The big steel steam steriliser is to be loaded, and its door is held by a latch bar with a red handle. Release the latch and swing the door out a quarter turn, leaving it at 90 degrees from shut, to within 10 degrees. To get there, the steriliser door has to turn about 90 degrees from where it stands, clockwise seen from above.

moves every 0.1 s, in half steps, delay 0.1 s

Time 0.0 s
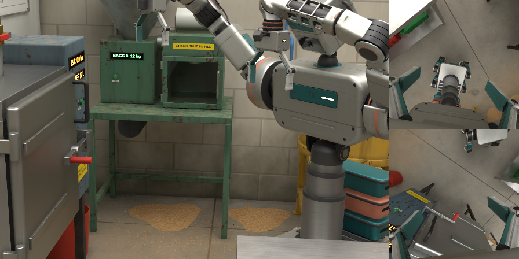C515 R461569799500600500565500424144e513544853 L561591718500600500434500575144e628549673

hold
R494510499499492503500
R487526495497482507497
R479544490493470512500
R472556488494462516496
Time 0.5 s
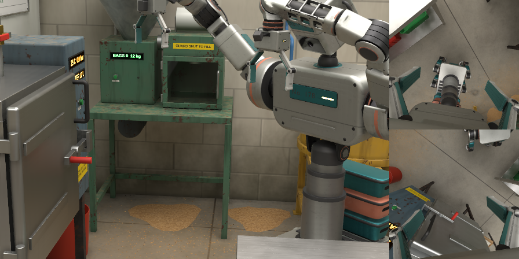C515 R460572799498600499569501428141e512545855 L561591718500600500434500575144e628549673

R470562484494456519500
R470566481494454519495
R469570480495454521500
R468574481495454521494
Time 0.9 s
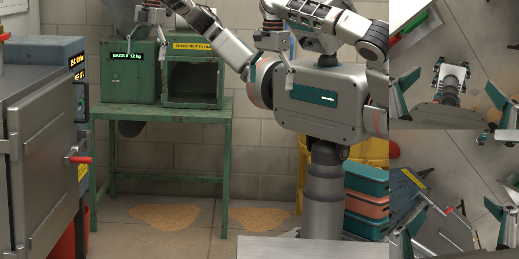C515 R456582796489599494584507447132e506553862 L561591718500600500434500575144e628549673

R468576481496454522500e469562540
R468576478497456521493e472564536
R468578478499456523500
R467580477501456523493
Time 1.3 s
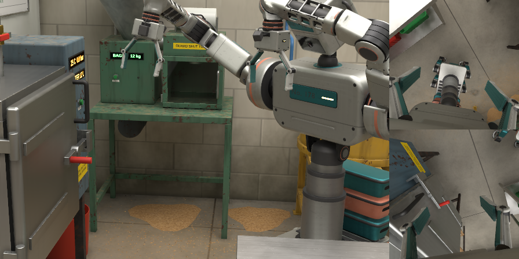C515 R450594793479597488594517470119e502562868 L561591718500600500434500575144e628549673

R467580477501456523500
R467580477503456525492
R466582475503456525500
R466582475504456527493
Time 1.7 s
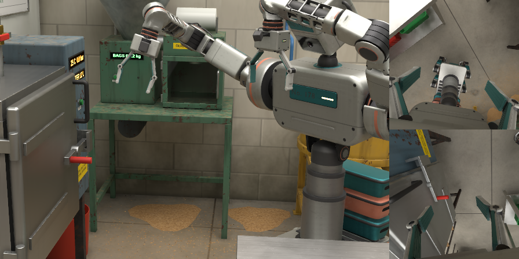C515 R445607789469594483595530494103e498571873 L561591718500600500434500575144e628549673

R466580475506458527500
R466580475506458527493e487548516
R465578473508460529500e486548512
R465578473509460528493
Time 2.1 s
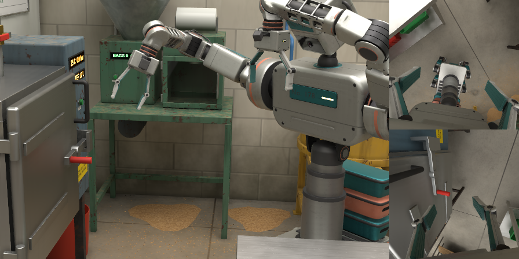C515 R439621784460589478588544517088e496578876 L561591718500600500434500575144e628549673

R465578473510460529500
R465576473510460529494
R465574473511462531500
R465572473513462530494
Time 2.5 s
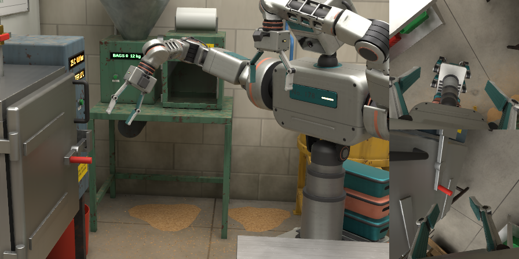C515 R433633780452583473574555539074e494585877 L561591718500600500434500575144e628549673

R463570474513464530500
R462566473514464531496
R463564474515464533500e492514491
R463560474515464533497e491504484
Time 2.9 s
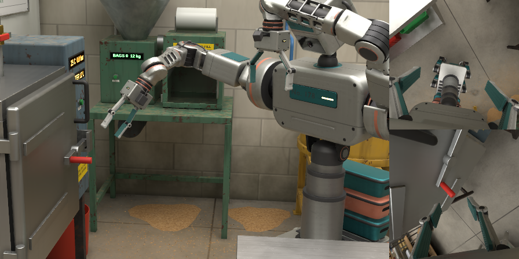C515 R428643776445577469556562555064e493589876 L561591718500600500434500575144e628549673

R463556474518466534500e490500478
R463552474518468534500e489496474
R461550475518468534500e487496467
R461544475519470535500e487496467
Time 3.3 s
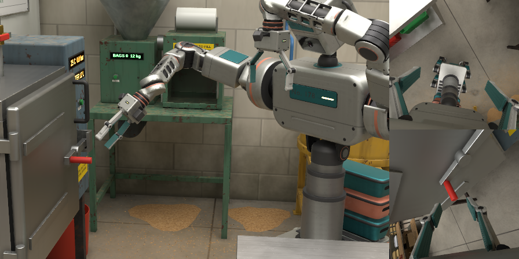C515 R421654771436568464529564571061e491589872 L561591718500600500434500575144e628549673

R459542475518474529500e485494457
R454544471513482523500e482498449
R448546470
R444550468503494505500e478508433
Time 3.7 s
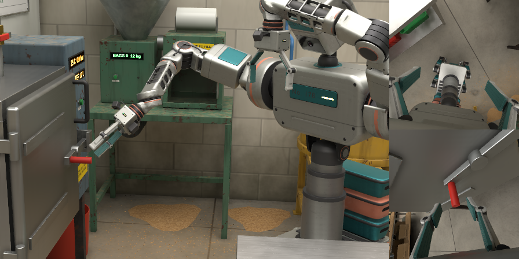C515 R415660768432562461510561579061e489588866 L561591718500600500434500575144e628548673

R445548470e480506431
R449544472e484510438
R462532480e487512453
R477518487
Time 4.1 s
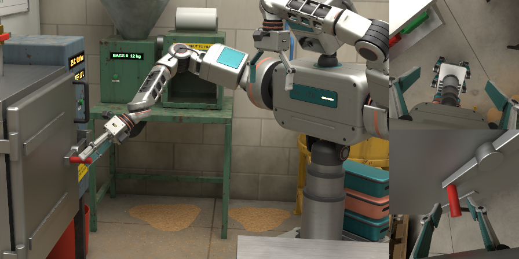C515 R405669762431561460506560580061e486589855 L561591718500600500434500575144e628549673

hold
hold
hold
hold
R501522504507500500468
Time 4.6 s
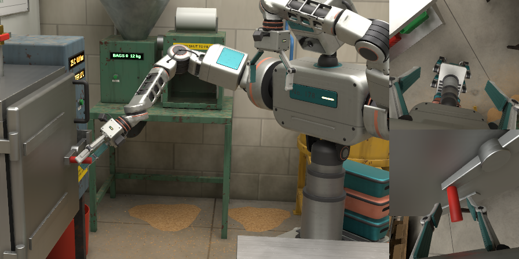C515 R403670761431561460506560580061e485590851 L561591718500600500434500575144e628549673

R503544508514500500500
R503564515522500500500
R503572522526500499500
R504582541529502497500
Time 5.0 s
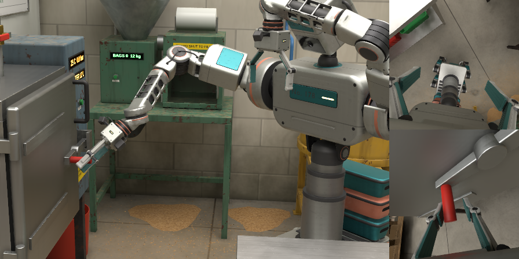C515 R403675761431563463505555583034e484591848 L561591718500600500434500575144e628549673

R505582557528504495500
R506570569527504496500
R508552572525504497500
R524512566517500500500
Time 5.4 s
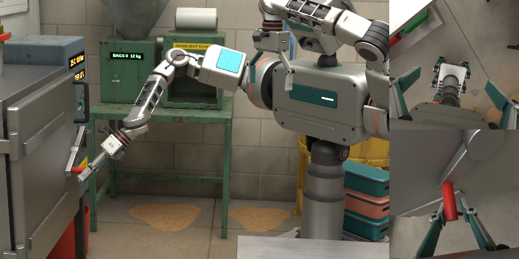C515 R404687764433569473506541591032e483593841 L560591718500600500434500575144e628549673

R540470548510496500515
R554428543508490502500e524432564
R562394548507486503500
R558370557508480504500
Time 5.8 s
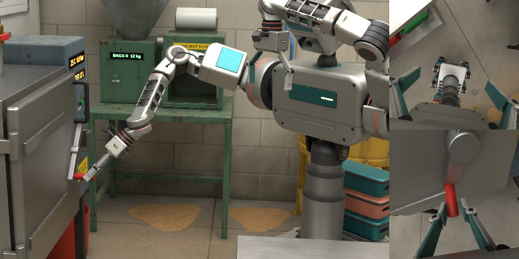C515 R408687772433571479504532595033e484588845 L560591718500600500434500575144e628549673

R547372558509478503500
R532376558512476504500e561422596
R527370561512476504500e569426593
R524364566512476507500e574428587
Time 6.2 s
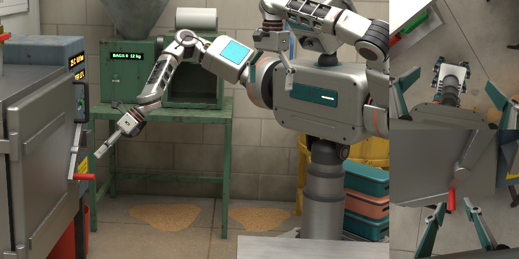C515 R416666781433570474492528596046e492575862 L560591718500600500434500575144e628549673

R516366569512474507500e579434584
R507370570515472507500
R498372572516470509500
R491370572517466510500
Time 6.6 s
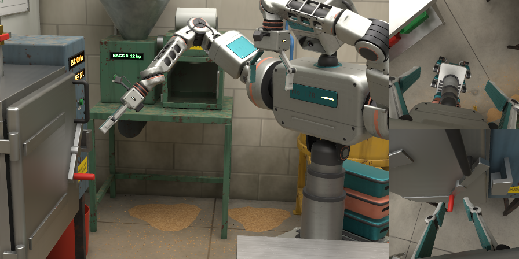C515 R419645792435569469477521595046e504564876 L561591718500600500434500575144e628549673

R481378571516462513500
R469406558517458515500
R457442539518458516500
R449488513516466513500
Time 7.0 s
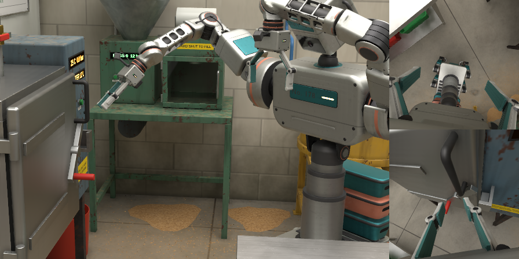C515 R416625804437568462457510590046e514561887 L561591718500600500434500575144e628549673

R444524490511478509500
R443548473506488505500
R444554468
R449550467
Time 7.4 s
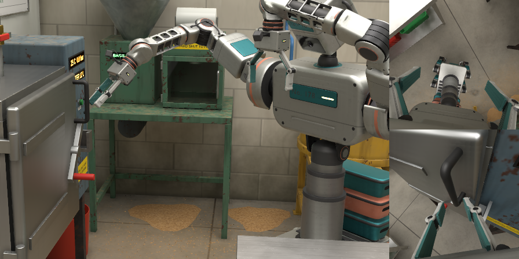C515 R407626804439567458443501582046e509567887 L561591718500600500434500575144e628549673

R459544472
R472530480
hold
hold
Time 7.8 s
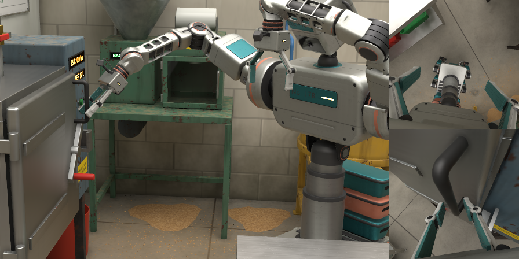C515 R400633799439567457443500582046e503570880 L561591718500600500434500575144e628549673

R500500500498500501460
R500500500500500500460
R500500500500500500460
R500500500500500500465
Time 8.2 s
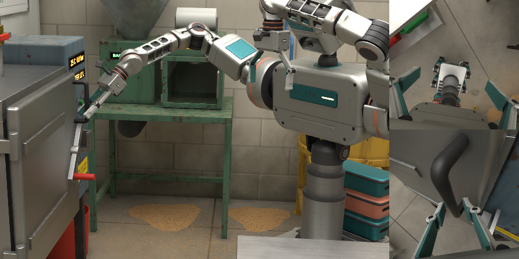C515 R400634799439567457442500582034e502570880 L561591718500600500434500575144e628549673

hold
hold
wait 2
R512500497500502500500 L497500499503496501500
R523498494500504500500 L492500498504494502500
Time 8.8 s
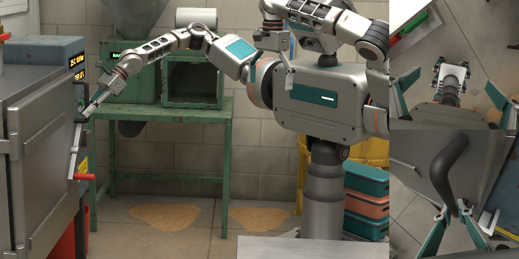C515 R399634799439567457443500582016e502570880 L560591718500600500434500575144e628549673

R542498491500508500500 L484500499509488503500
R565498485500512500500 L482500498512484504496
R591498477502514499500 L474500498516480506500
R606498471502514499500 L466502497519476506490
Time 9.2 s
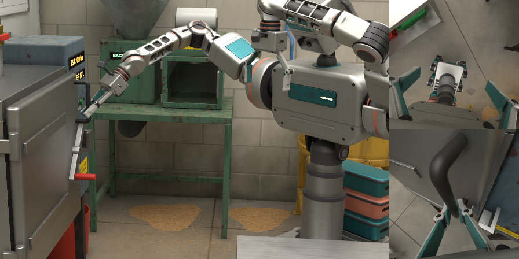C515 R402634798437566459445500584016e505566879 L558591719499600504430496572143e627550672

R601498467 L446508498523470506500
R611498460500504500500 L432510503525466505490
R626498450502502499500 L429512503528464505500
R632498441502502499500 L426514502531462506489
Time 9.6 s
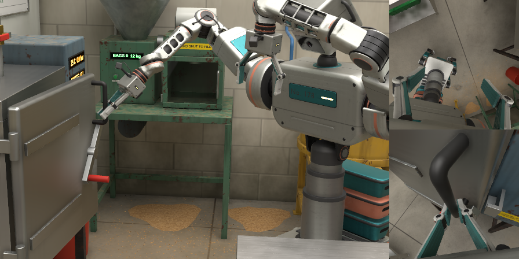C515 R420634794434566464452500588016e511557878 L550592718494599515420486559122e624556669

R630498435500502500500 L419520505531462503500
R625498431500502500500 L414524508533464502487
R623498425500502500500e496480462 L410524510533464499500
R620498420500502500500e483490454 L410526510535464498487
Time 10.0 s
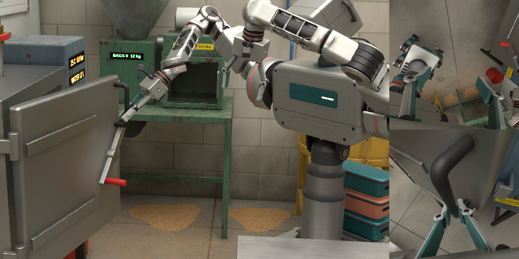C515 R438634786433566466455500589016e514552876 L539594719488595528411477540107e617564667

R618498414500502500500e471498447 L411528512535464498500
R614498412e465500432 L411530515535466498488
R610498406500500500500e460504416 L413530518535466495500
R606498403500502500500e455510402 L416530519537466494490
